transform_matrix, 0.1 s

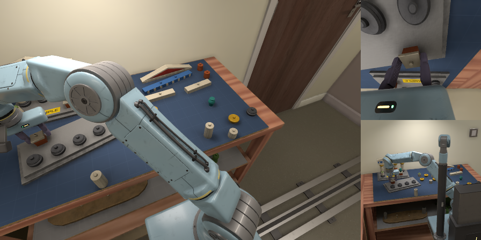R 481 466 58, 0 0 -100, -23 97 0, 42. Base. Camera 12 155 506, 61 -25 -75, -39 -92 0
matrix: -0.972 -0.235 0.000 0.481 -0.235 0.972 -0.002 0.466 0.000 -0.002 -1.000 0.058; gripper: 0.042
base: 0.000 0.000 0.000

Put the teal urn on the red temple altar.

matrix: -0.972 -0.235 0.000 0.480 -0.235 0.972 -0.004 0.467 0.001 -0.004 -1.000 0.062; gripper: 0.050
